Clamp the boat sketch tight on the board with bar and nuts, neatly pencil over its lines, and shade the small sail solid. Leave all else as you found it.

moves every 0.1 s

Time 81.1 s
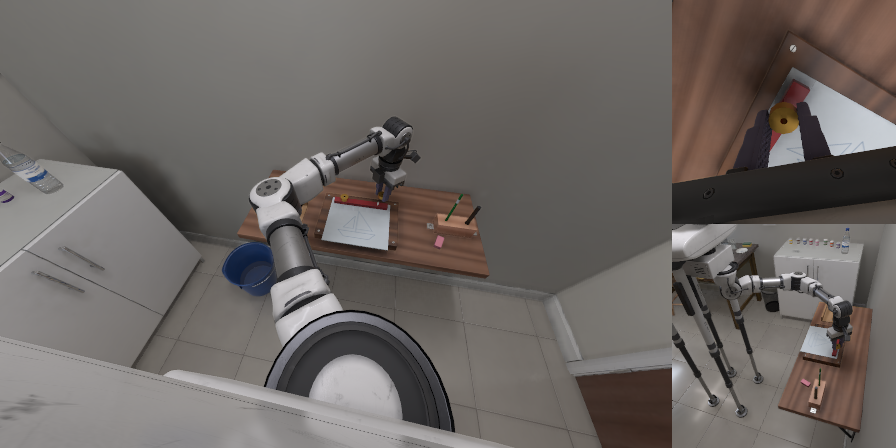C552 R539637387499600500552500415027e469587331

hold
R500500499500489500500
R500500499500477500500
R500500500500462500500
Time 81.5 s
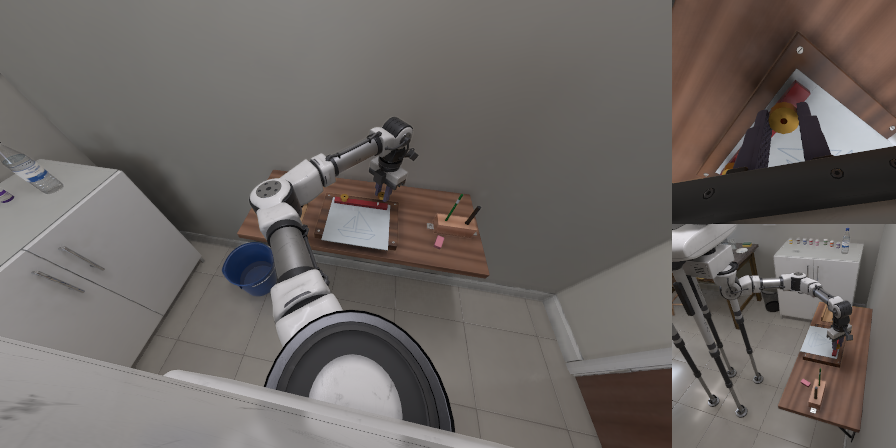C552 R539637387499600500564500424027e469588331

R500499501500453500500e501503500
R500500500500457500500
R500500500500468500500
R499501499500482500500
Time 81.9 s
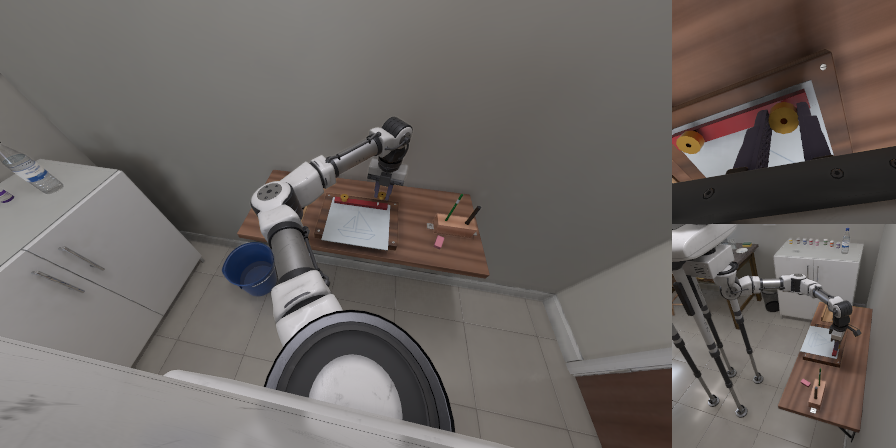C552 R539637387500600500596500473027e469590331

R498502498
R496503497
R494505497
R495506498
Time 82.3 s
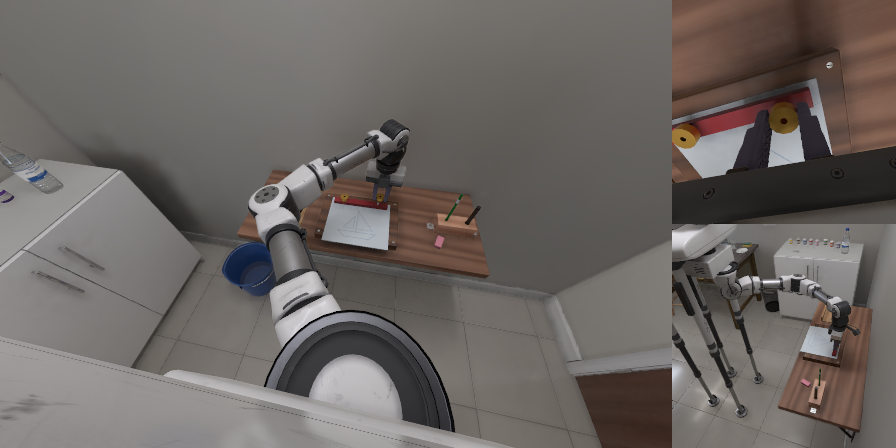C552 R537639386500600500597500476027e468591330

R497507498
R499507499
R499507499
R499507500
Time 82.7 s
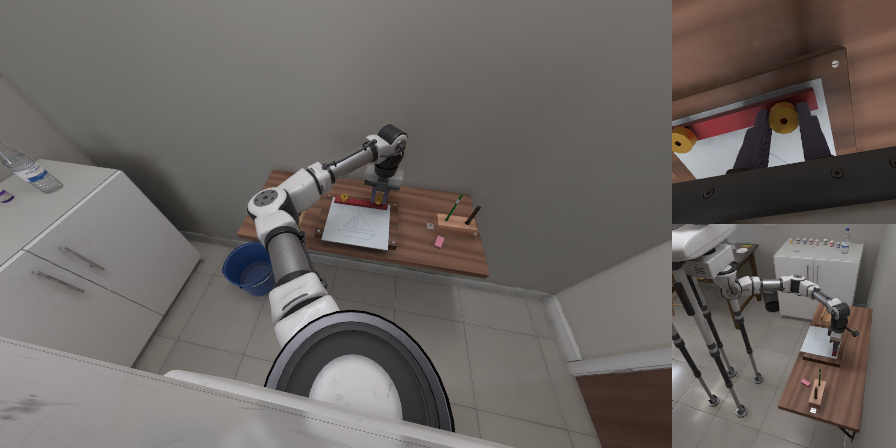C552 R536642386500600500597500476027e467593329

R500506500
R500505500
hold
hold
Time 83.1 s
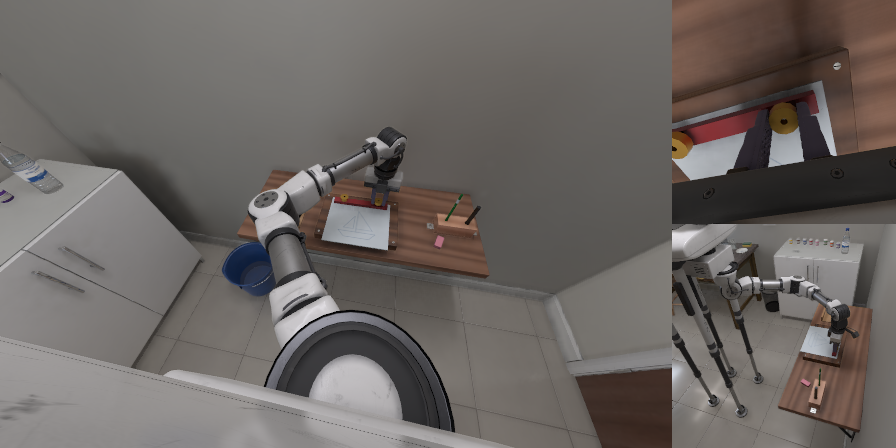C552 R536644386500600500597500476026e467594329

R499501500500511500500e498495500
R499501500500523500500
R499501500500539500500
R499501500500550500500e498495500
